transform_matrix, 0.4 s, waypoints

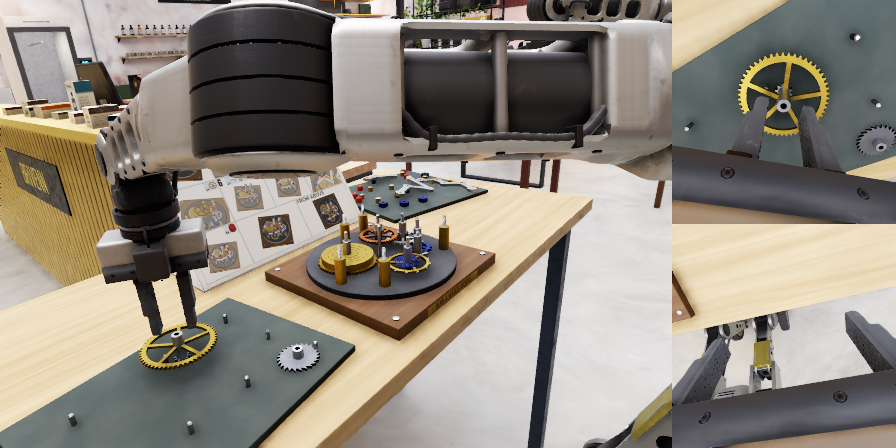R 345 -274 211, 0 0 -100, 0 -100 0, 110. L 515 428 73, 0 0 -100, -54 -84 0, 30. Base. Camera 33 614 363, 66 -66 -36, -72 -68 -7
right matrix: 1.000 -0.001 0.000 0.345 -0.001 -1.000 0.001 -0.274 0.000 -0.001 -1.000 0.211; gripper: 0.110
left matrix: 0.840 -0.542 0.002 0.515 -0.542 -0.840 -0.004 0.428 0.004 0.002 -1.000 0.073; gripper: 0.030
base: 0.000 0.000 0.000

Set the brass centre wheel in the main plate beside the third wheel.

left matrix: 0.840 -0.542 0.003 0.515 -0.542 -0.840 -0.004 0.428 0.004 0.002 -1.000 0.053
